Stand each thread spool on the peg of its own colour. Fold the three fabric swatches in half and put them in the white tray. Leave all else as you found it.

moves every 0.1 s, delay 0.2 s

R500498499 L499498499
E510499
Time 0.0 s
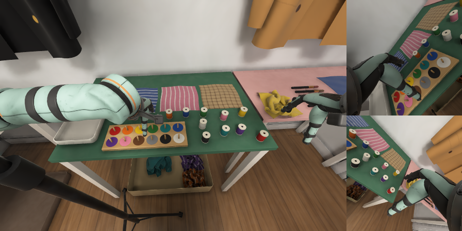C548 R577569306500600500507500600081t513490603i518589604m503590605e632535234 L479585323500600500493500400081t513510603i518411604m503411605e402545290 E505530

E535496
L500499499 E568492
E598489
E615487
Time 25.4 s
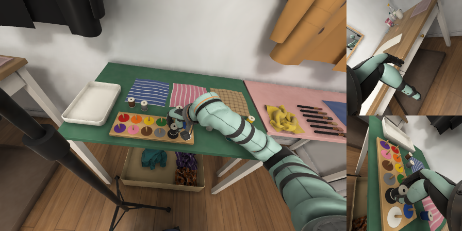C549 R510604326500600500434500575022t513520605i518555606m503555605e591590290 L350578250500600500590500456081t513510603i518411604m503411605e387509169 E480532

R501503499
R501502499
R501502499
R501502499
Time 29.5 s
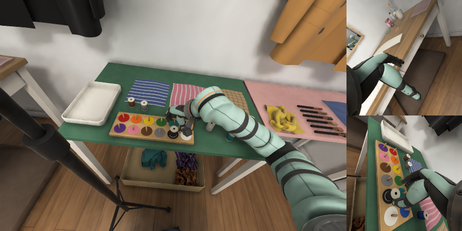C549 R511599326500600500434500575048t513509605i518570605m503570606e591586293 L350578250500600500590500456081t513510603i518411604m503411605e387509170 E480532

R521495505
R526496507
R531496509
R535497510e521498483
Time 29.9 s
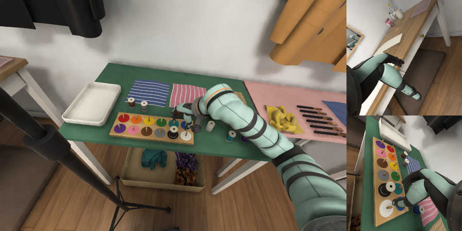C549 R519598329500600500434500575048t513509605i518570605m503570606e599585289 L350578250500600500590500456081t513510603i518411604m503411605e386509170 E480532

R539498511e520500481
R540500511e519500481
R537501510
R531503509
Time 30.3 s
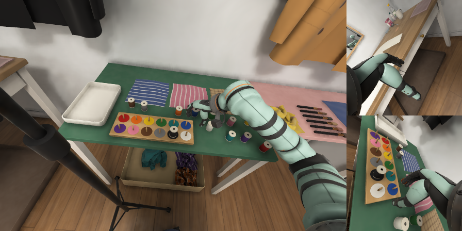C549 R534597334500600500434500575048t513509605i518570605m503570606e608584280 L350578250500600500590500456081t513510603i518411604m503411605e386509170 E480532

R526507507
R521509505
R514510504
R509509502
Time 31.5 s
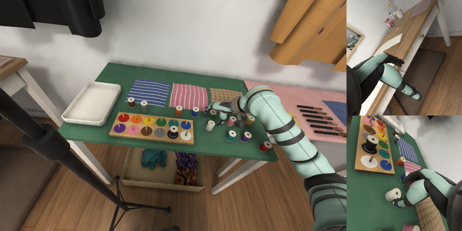C549 R551604339500600500434500575048t513509605i518570605m503570606e612587271 L350578250500600500590500456081t513510603i518411604m503411605e386509170 E480532

R500509500
R500509499
R500508499
R500507499
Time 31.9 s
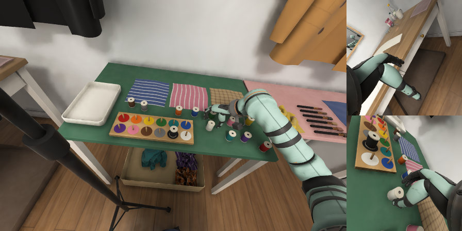C549 R551608339500600500434500575048t513509605i518570605m503570606e611590270 L350578250500600500590500456081t513510603i518411604m503411605e386509170 E480532

R501506499
hold
hold
hold
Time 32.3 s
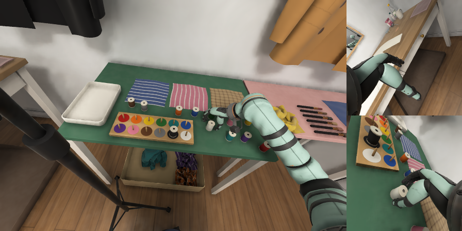C549 R551611339500600500434500575048t513509605i518570605m503570606e611592269 L350578250500600500590500456081t513510603i518411604m503411605e386509170 E480532

Rt500506499i500495500m500494499
hold
Rt500506500i500495500
Rt500504500i500495500m500495500
Rt500504500i500495500m500496500
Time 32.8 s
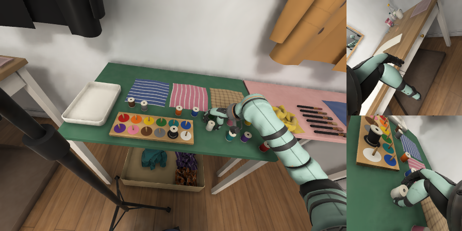C549 R551611339500600500434500575038t513514604i518565605m503565605e611592269 L350578250500600500590500456081t513510603i518411604m503411605e386509170 E480532

Ri500495500m500496500
R500499499t500504500i500495500m500495500
Ri500495500
Rt500503500i500495500m500496500
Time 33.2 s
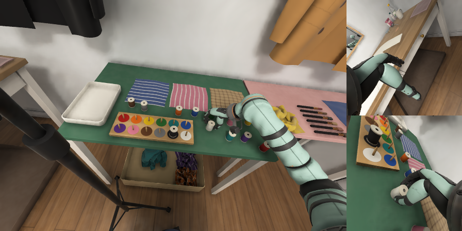C549 R551611339500600500434500575030t513518604i518560605m503560605e611592269 L350578250500600500590500456081t513510603i518411604m503411605e386509170 E480532

Rt500504500i500495500m500495500
Rt500499500i500495500
Rt500501500i500499500m501500500
Rt500506499i499498499m500500499
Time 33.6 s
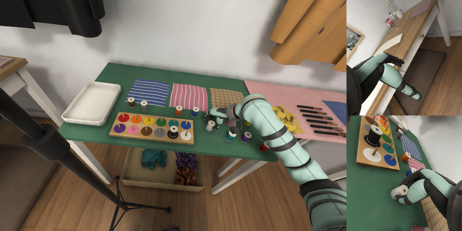C549 R551611339500600500434500575024t513519605i518555606m503556605e611592269 L350578250500600500590500456081t513510603i518411604m503411605e386509170 E480532

Rt501512497i499496498m500500499
Rt501513497i499494498m500498499
Rt501510498m500497499
Ri500492498m500495499
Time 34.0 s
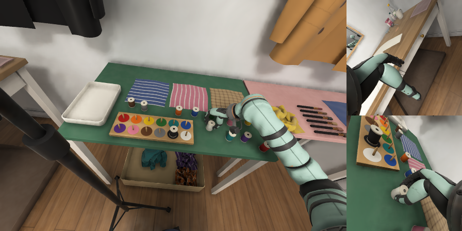C549 R551611339500600500434500575022t513521604i518555605m503557605e611592269 L350578250500600500590500456081t513510603i518411604m503411605e386509170 E480532

hold
Rt500510498i500493498
hold
hold
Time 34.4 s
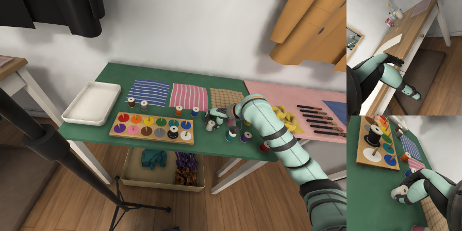C549 R551611339500600500434500575022t513521604i518554605m503556605e611592269 L350578250500600500590500456081t513510603i518411604m503411605e386509170 E480532

R501496499
R501494499
R500490500
R500486500
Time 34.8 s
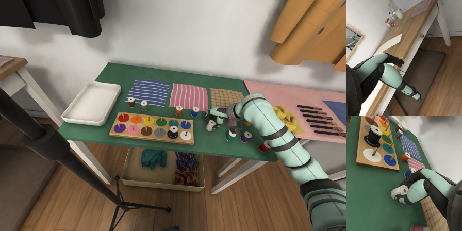C549 R551611339500600500434500575022t513521604i518554605m503556605e611591269 L350578250500600500590500456081t513510603i518411604m503411605e386509170 E480532

R500481499
R500476499e502489509
R499472499
R496471497
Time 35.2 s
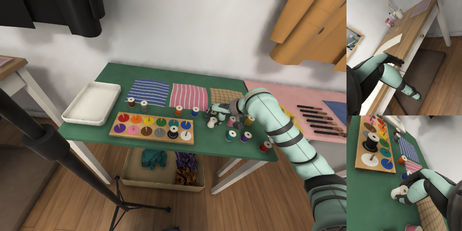C549 R551603339500600500434500575022t513521604i518554605m503556605e612586272 L350578250500600500590500456081t513510603i518411604m503411605e386509170 E480532

R485478491
R473487485
R466493483e490498516
R465497482e486503517
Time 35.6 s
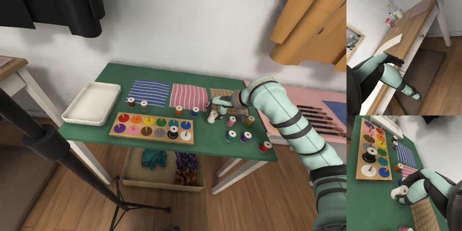C549 R544594336501600500434500575022t513521604i518554605m503556605e613579277 L350578250500600500590500456081t513510603i518411604m503411605e386509170 E480532

R468499483
R472499485
R476500487
R480502489
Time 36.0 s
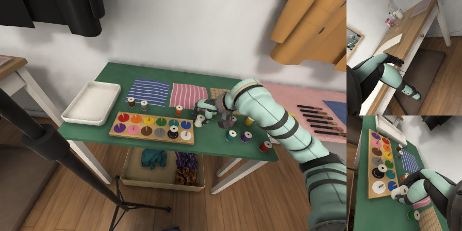C549 R532597330501600500434500575022t513521604i518554605m503556605e610582284 L351581251500600500590500456081t513510603i518411604m503411605e387512170 E480532

R486505493
R493508496
R498507497e495512496
R500504498e496509496
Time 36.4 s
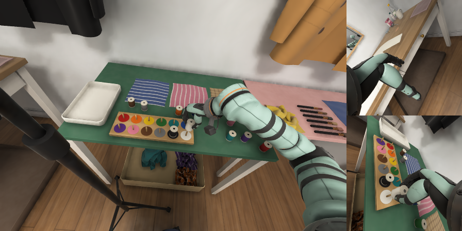C549 R523596325501600500434500575022t513521604i518554605m503556605e604581287 L350578250500600500590500456081t513510603i518411604m503411605e387509170 E480532

R500501499e498504498
Re499502500
hold
R501499500
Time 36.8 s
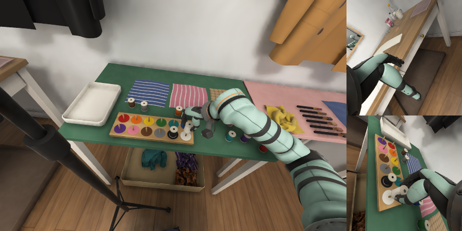C549 R523598325500600500434500575022t513521604i518554605m503556605e603584286 L350578250500600500590500456081t513510603i518411604m503411605e386509170 E480532

hold
R501501499
R501503499
R501504499t502511498i499495499
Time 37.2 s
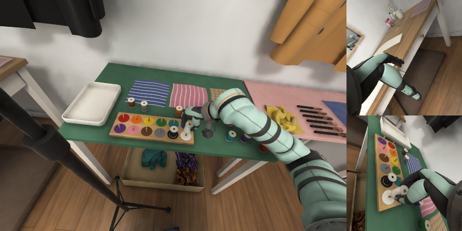C549 R523599325500600500434500575022t513521604i518554605m503556605e603584286 L350578250500600500590500456081t513510603i518411604m503411605e386509170 E480532

R501504499
R501504499
R500504499
R500504499
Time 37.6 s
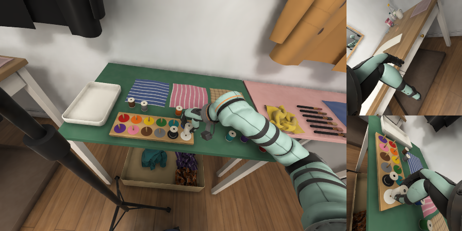C549 R523601325500600500434500575022t514521605i517555605m503556605e603585285 L350578250500600500590500456081t513510603i518411604m503411605e386509170 E480532

R501504500
R501504500
R501504499t499510497i500493498
R501504499
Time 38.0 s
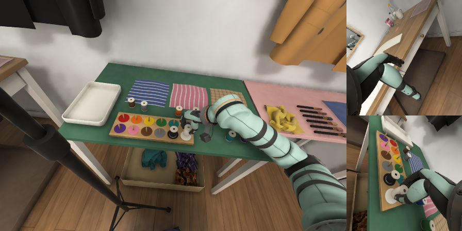C549 R523604325500600500434500575022t514521605i517555605m503556605e603587283 L350578250500600500590500456081t513510603i518411604m503411605e386509170 E480532

R500504499
R500504499
R501503500
R501503500
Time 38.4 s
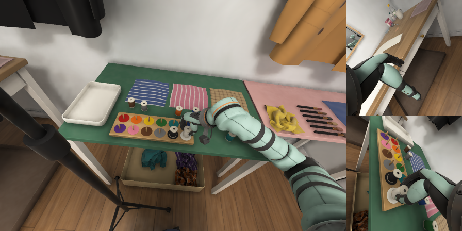C549 R523606325500600500434500575022t513521604i518555605m503556605e603588282 L350578250500600500590500456081t513510603i518411604m503411605e386509170 E480532

R501502499
hold
R500499499
hold
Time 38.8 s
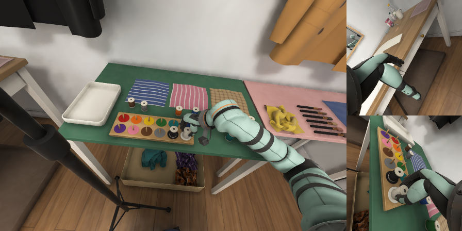C549 R523608325500600500434500575022t513521604i518555605m503556605e603589281 L350578250500600500590500456081t513510603i518411604m503411605e386509170 E480532

hold
Rt500508499i500495499m501497499
Rt500503500i500498500m500499500
Rt500499500i500501500m500501500
Rt500499500i500502500
Rt500498500i500502500m500502500
